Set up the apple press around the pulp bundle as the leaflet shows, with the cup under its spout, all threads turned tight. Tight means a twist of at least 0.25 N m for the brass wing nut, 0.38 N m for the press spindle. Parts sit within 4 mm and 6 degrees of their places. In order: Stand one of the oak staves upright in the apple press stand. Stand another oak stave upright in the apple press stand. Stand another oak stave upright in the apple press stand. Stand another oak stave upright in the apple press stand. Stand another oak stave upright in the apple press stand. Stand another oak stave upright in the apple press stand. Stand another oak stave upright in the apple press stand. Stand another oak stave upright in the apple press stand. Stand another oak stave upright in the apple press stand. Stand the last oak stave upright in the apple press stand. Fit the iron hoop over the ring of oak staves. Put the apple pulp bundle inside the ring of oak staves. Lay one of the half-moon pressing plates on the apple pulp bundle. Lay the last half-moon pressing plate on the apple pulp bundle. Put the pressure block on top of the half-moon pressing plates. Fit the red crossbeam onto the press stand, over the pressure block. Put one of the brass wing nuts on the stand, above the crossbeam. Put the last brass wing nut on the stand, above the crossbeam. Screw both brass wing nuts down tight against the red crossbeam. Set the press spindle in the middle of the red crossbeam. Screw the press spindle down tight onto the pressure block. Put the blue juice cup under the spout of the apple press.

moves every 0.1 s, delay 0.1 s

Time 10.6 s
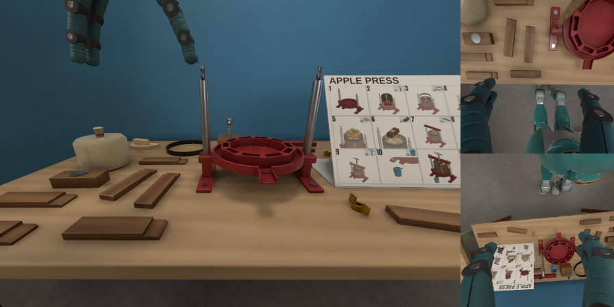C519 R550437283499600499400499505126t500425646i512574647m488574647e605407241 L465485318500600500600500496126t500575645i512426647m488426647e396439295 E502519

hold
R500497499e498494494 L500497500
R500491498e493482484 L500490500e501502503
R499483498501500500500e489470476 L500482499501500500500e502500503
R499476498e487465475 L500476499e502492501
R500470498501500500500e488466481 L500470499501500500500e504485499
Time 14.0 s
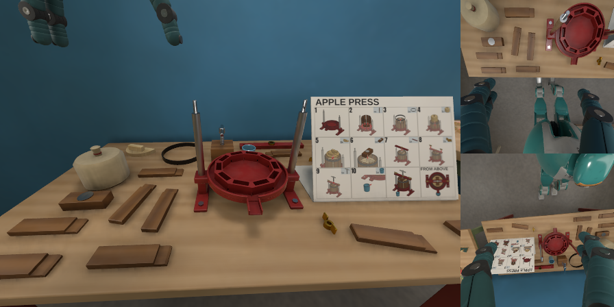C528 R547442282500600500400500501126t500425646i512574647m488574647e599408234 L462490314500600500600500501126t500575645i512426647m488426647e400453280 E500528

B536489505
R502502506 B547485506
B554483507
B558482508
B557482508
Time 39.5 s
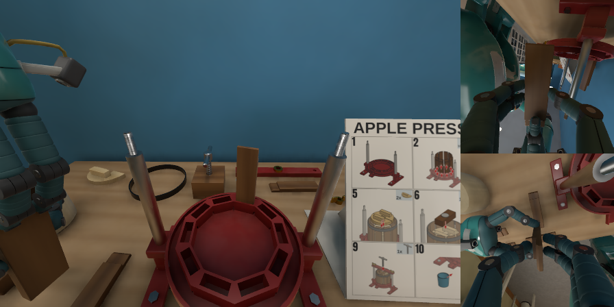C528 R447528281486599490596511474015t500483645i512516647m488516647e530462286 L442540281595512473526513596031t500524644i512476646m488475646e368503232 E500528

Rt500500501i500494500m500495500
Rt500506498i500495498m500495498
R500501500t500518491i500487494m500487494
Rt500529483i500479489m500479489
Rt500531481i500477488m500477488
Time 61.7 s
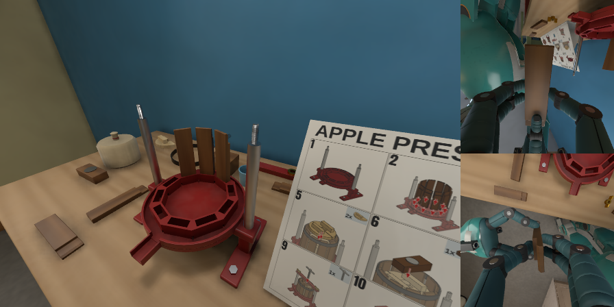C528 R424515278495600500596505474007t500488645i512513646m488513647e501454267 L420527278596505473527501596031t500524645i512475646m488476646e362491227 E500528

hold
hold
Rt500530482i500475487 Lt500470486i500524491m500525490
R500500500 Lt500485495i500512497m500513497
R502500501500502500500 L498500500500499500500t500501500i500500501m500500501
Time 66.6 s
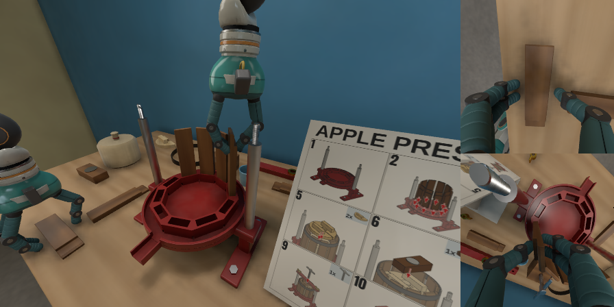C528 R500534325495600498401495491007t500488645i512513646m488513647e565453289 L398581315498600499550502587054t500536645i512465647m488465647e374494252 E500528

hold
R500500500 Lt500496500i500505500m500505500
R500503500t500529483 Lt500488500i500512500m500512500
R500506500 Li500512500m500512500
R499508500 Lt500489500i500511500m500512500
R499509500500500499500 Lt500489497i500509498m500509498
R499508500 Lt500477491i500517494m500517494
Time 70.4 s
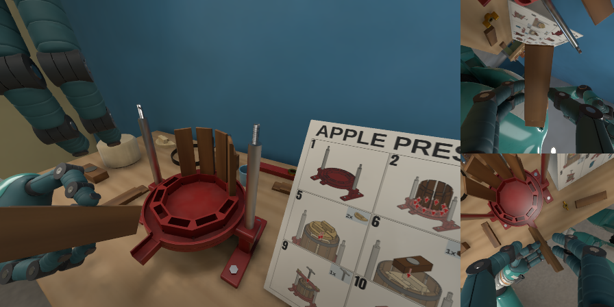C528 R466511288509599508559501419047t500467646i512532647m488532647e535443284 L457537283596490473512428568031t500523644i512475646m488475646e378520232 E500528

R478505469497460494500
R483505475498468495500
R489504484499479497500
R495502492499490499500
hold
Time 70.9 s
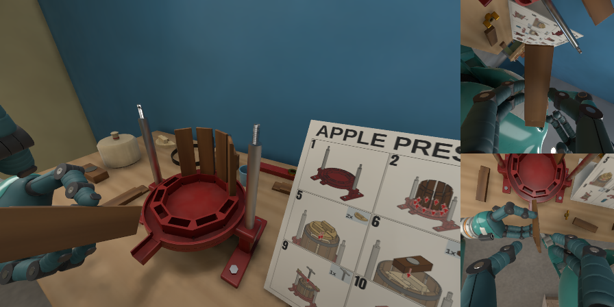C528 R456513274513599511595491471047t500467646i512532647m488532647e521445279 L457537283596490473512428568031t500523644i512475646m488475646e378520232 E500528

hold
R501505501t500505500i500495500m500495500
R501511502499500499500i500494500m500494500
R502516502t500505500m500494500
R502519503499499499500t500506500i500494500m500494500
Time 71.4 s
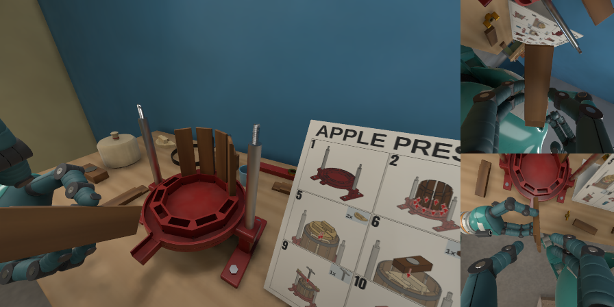C528 R456516273513599510596490473041t500470646i512528647m488528647e521446279 L457537283596490473512428568031t500523644i512475646m488475646e378520232 E500528

R502520503t500506500i500494500m500494500
R503519502t500506500i500494500m500494500
R503515501t500506500i500494500m500494500
R501509501t500506500i500494500m500494500
R501505500t500506500i500494500m500494500
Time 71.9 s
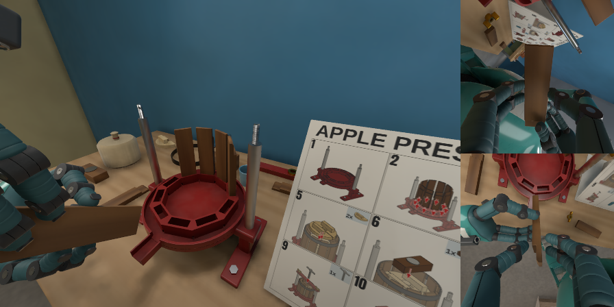C528 R457526274514599509596488474024t500479646i512520647m488520647e521452281 L457537283596490473512428568031t500523644i512475646m488475646e378520232 E500528

R500502500t500506500i500494500m500494500
Rt500506500i500494500m500493500
Rt500506500i500494500m500493500
Rt500506497i500495497m500494497
Rt500518490i500486493m500485492
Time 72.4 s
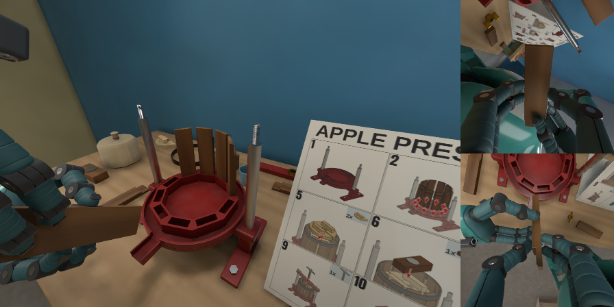C528 R457527275514599509596488474010t500485647i512513648m488513648e521452281 L457537283596491473512428568031t500523644i512475646m488475646e378520232 E500528

Rt500529482i500478488m500477487
Rt500531481i500476488m500475487
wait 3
R499498500
hold
hold
R500499500 Lt500470487m500527490
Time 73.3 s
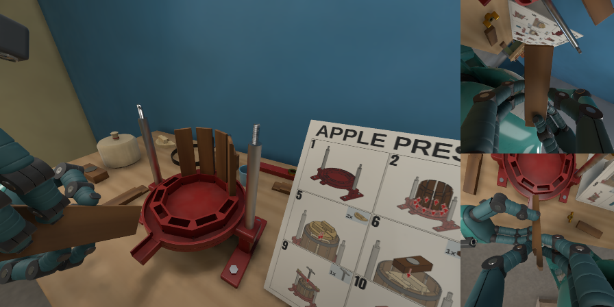C528 R457527275514599509596488474007t500487645i512512646m488512647e521452281 L457536283596490473512428569031t500524644i512475646m488475646e378520232 E500528

hold
Lt500484495i500514496m500514496
Lt500499500i500500501m500500501
R504499499500495499500 L496501501t500501500i500498500m500498500
R511500497500485498500 L488502504t500502500i500497500m500497500
R518501499501474495500 L479502506501500504500t500502499i500497499m500496499
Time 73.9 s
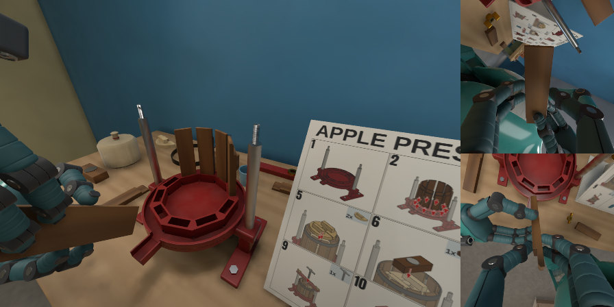C528 R458527274515598510597487480007t500488645i512512646m488512647e521452281 L455537283596490473512428569036t500526645i512473647m488474647e378520232 E500528

R522502504501465493500 L473502506503500510500t500507500i500493500m500492500
R522500509501460491500 L473503504506500520500t500508500i500493500
R519499514500459489500 L477504501510501533500
R515498518500459488500e507491501 L480504499512501542500t500504501
R513498520500460487500 L483503497512500544500
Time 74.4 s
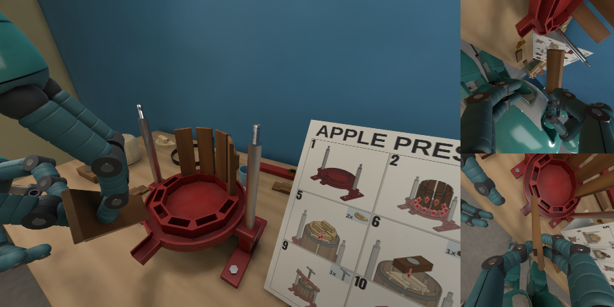C528 R469527279519596522584473547007t500488645i512512646m488512647e528450283 L442540285591531474541431560051t500534645i512466647m488466647e369507232 E500528

R514498524499460486500 L484503497513500545500m500499500
R515497526499460485500 L485504497513500545500
R517498528499461484500 L485505497512500544500
R518500528499461483500 L484506497512500544500
R519502526498462482500 L486505499511500538500
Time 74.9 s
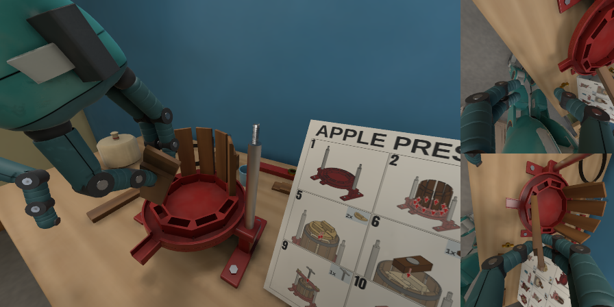C528 R478526293522591536520459589007t500488645i512512646m488512647e533446284 L432544284535593489584474548053t500536646i512466647m488465647e362479235 E500528

R518502522498462480500 L491503501509500528500
R518503520498463479500 L495502501505499516500
R519504519498464478500 L497501500502499507500
R520504519497464477500 L499501499500500502500
R522505518496465476500t500529483i500475487m500475487
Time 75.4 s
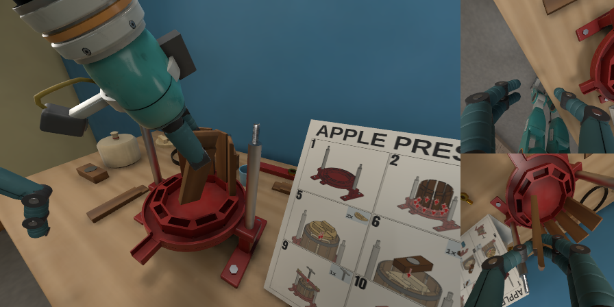C528 R488527306526583549443472577007t500488645i512512646m488512647e538443285 L427545284499600500588501547053t500536646i512466647m488465647e366479244 E500528

R520505516497471479500
R514504511498479485500
R508502506499488491500
hold
hold
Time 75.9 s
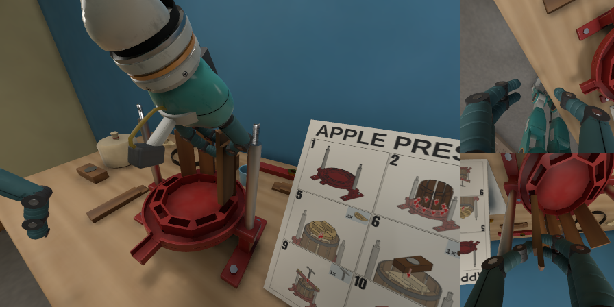C528 R496529312527578557412496548007t500488645i512512646m488512647e542440285 L427545284499600500588501547053t500536646i512466647m488465647e366479244 E500528

R500500500500500500500
hold
R500501499
R500504496
R500507496
R500509498
R500509499
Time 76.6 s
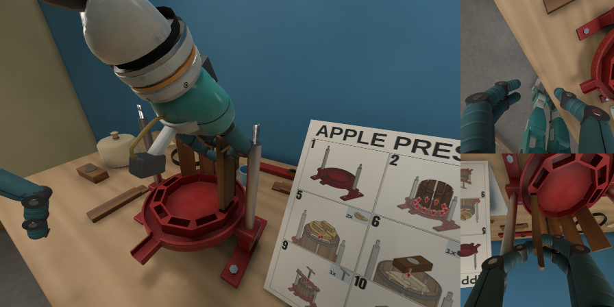C528 R496531311527578557412496548007t500488645i512512646m488512647e541441285 L427545284499600500588501547053t500536646i512466647m488465647e366479244 E500528

R500509500
R500506500
hold
hold
R500503500
R500506501499500500500
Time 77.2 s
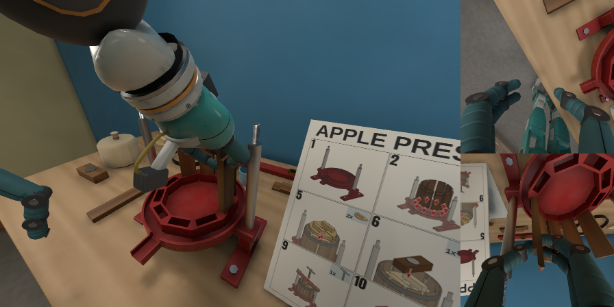C528 R496535311527578557412496548007t500488645i512512646m488512647e540444286 L427545284499600500588501547053t500536646i512466647m488465647e366479244 E500528

R500510501
R500511501499500500500
R500509501
R499506501
R500504500
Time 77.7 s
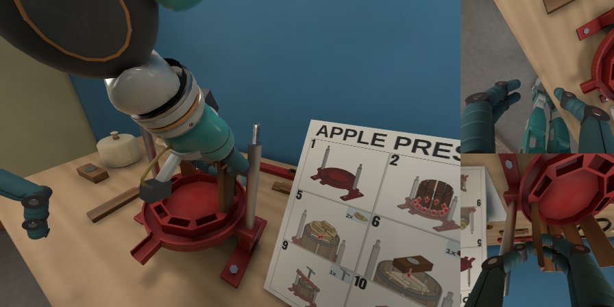C528 R496539311527579556412496548007t500488645i512512646m488512647e539447286 L427545284499600500588501547053t500536646i512466647m488465647e366479244 E500528

hold
L500500501
hold
Rt500522489i500481491m500480491
R501504500499499500500t500508497i500493498m500493498
R500503499t500499500i500501500m500501500
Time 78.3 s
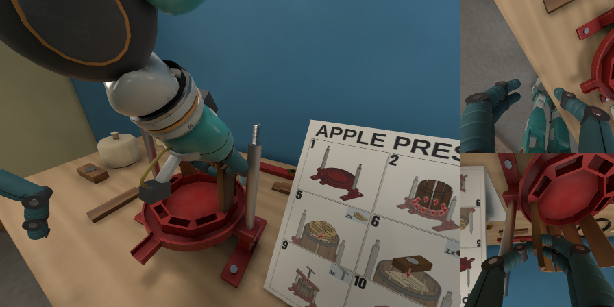C528 R496539311527578556412496548007t500487645i512512646m488512647e539447287 L427545284499600500588501547053t500536646i512466647m488465647e366480244 E500528

R498497495t500498500i500502500m500502500
R496488490500501500500t500497500i500503500m500503500
R493475487501503502500t500497500i500503500m500504500
R492465487501508505500t500491500i500509500m500509500
R496452494503518513500
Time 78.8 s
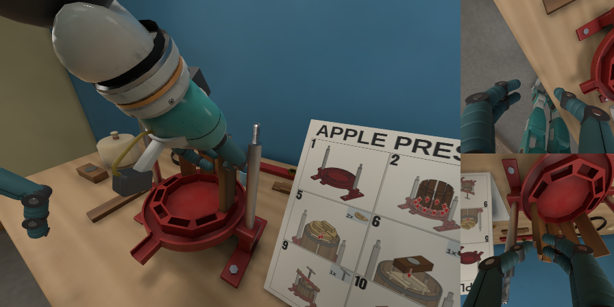C528 R494532307527579555414494550017t500483645i512516647m488517647e539443285 L427545284499600500588501547053t500536646i512466647m488465647e366479244 E500528

R502443503505529521500
R517443506505534525500e541469493
R531451506505535525500e550472491
R541466505505536523500
R545482503504536522500
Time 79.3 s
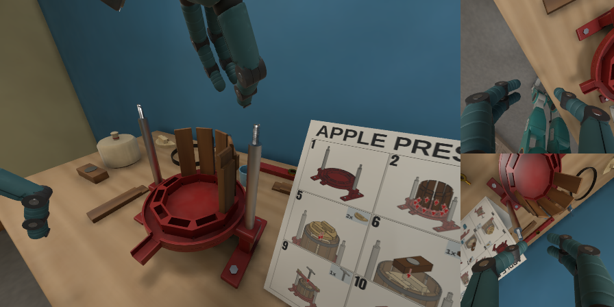C528 R502504308523584548464461585031t500476645i512524647m488524647e556428281 L427545284499600500588501547053t500536646i512466647m488465647e366480244 E500528

R546492502503536521500
R545495501503537521500
R547497501503538520500
R551499501503538519500e552503479
R556501501503538518500e554505473
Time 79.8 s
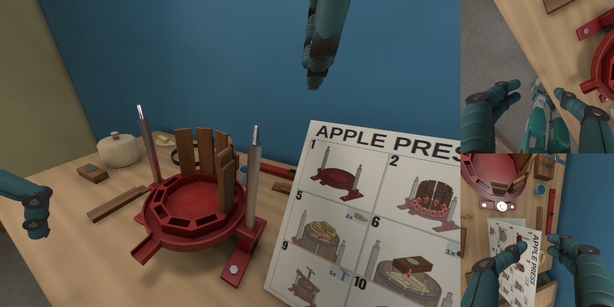C528 R528500308519590539542457580031t500476645i512524647m488524647e585428275 L427545284499600500588501547053t500536646i512466647m488465647e366480244 E500528

R559503500502539518500e555510468
R561504500501539517500e552511463
R562506501501539516500e546513461
R559509500501539515500e538513462
R555512500500540514500
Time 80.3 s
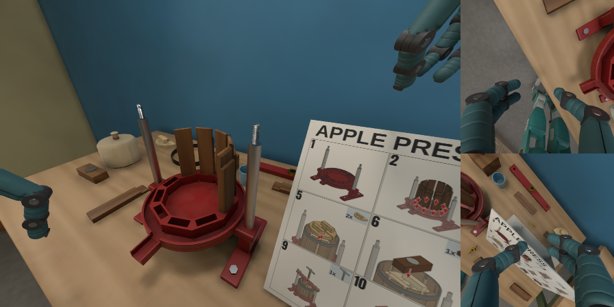C528 R561502308514594530595479524031t500476645i512524647m488524647e614433256 L427545284499600500588501547053t500536646i512466647m488465647e366479244 E500528

R551516500500540513500
R548520500500541513500
R543525500499541512500
R539529500498541511500
R534533500498541510500
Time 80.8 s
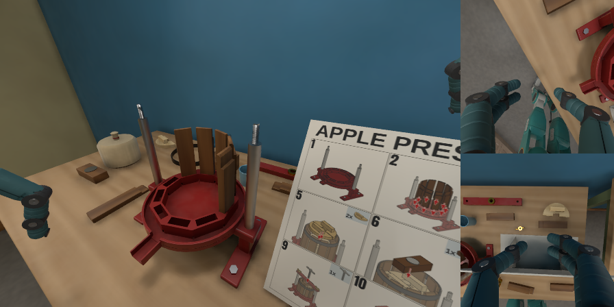C528 R587513308509598519586502449031t500476645i512524647m488524647e627440240 L427545284499600500588501547053t500536646i512466647m488465647e366479244 E500528

R530537499498541509500e504508497
R525542498498541508500
R521545499498542507500
R517550498497542506500
R513554498496542506500
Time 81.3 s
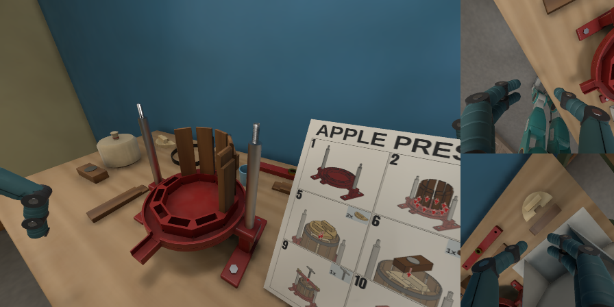C528 R602536307505600509522507403031t500476645i512524647m488524647e630446240 L427545284499600500588501547053t500536646i512466647m488465647e366479244 E500528

R509558498496542505500
R506558498496540504500e492522523
R504545498497531503500e492518519
R502528499498520501500
R501515499499510500500
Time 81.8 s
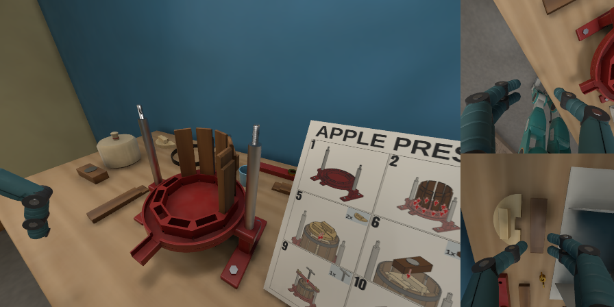C528 R606564305500600499454499411031t500475645i512524647m488524647e627458250 L427545284499600500588501547053t500536646i512466647m488465647e366480244 E500528

R500504500
hold
hold
R501508500t500496501i500504500m500504500
R502516499t500488501i500511500m500511500
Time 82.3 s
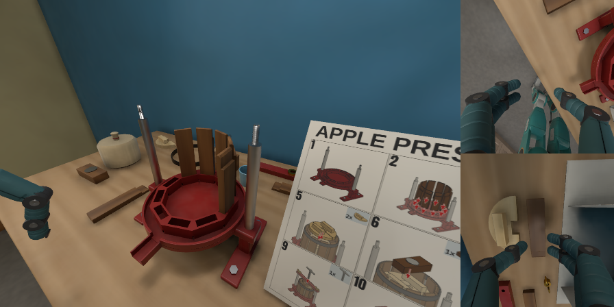C528 R606567305500600499450499414031t500475645i512524647m488524647e626460252 L427545284499600500588501547053t500536646i512466647m488465647e366480244 E500528

R502523499500500501500
R502525499t500493500
R501523499
R501519500501500500500
R500514500
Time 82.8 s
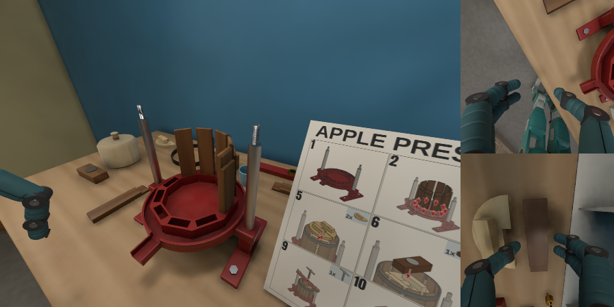C528 R606579304499600499450499414053t500464646i512534647m488534647e625466255 L427545284499600500588501547053t500536646i512466647m488465647e366480244 E500528

R500509500
R500505500
hold
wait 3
Rt500509500i500491500m500491500 Lt500497500i500502500m500502500
Rt500512500i500488500m500487500 Lt500491498i500506499m500506499
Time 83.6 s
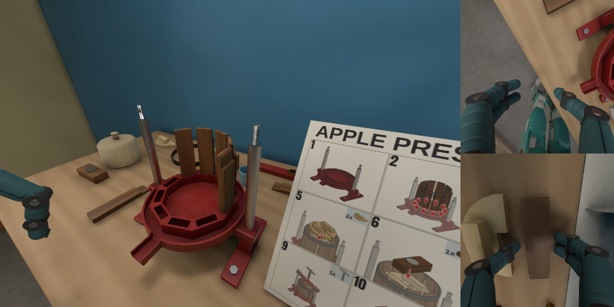C528 R606583304499600499450499414053t500464646i512535647m488535647e624469256 L427545284499600500588501547053t500536646i512466647m488465647e366480244 E500528

Rt500513500i500488500m500487500 Lt500497499i500502500m500502500
Rt500508498i500494499m500494499 Lt500501500m500501500
Rt500519493i500486496m500486495
Rt500529486i500478491m500478491
R500496500t500529486i500477491m500476491 L508498501501501499500
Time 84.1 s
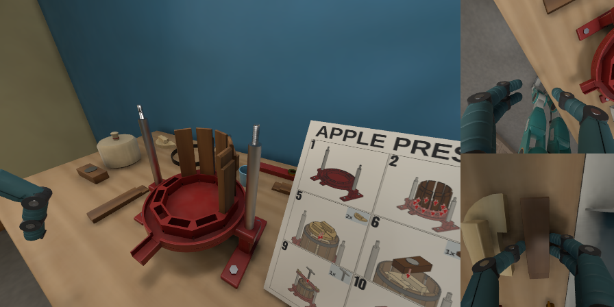C528 R606583305499600500450499414033t500475646i512525647m488525647e624469256 L427545284499600500588501547047t500533645i512468647m488468646e366480244 E500528

R500488500t500531485i500474490m500474490 L523496503502502498500
R499475502500497502500t500531485m500473490 L542489504503503498500
R498461505499492507500 L559478503504504498500
R496449508500486512500 L561471502504504497500
R493443509500482515500 L552471501504504497500
